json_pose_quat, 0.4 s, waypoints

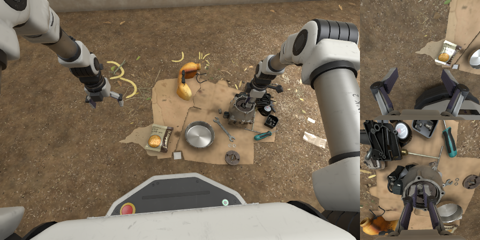R 613 -378 147, 0 0 -100, -99 17 0, 14. L 563 248 272, 0 0 -100, 0 -100 0, 96. Camera 120 -6 900, 49 -4 -87, -8 -100 0
{"right": {"position": [0.613, -0.378, 0.147], "rotation": [0.001, -0.643, 0.766, 0.002], "gripper": 0.014}, "left": {"position": [0.563, 0.248, 0.272], "rotation": [0.001, -1.000, 0.000, 0.000], "gripper": 0.096}}

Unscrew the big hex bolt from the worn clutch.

{"right": {"position": [0.607, -0.379, 0.147], "rotation": [0.000, -0.828, 0.561, 0.001], "gripper": 0.009}}
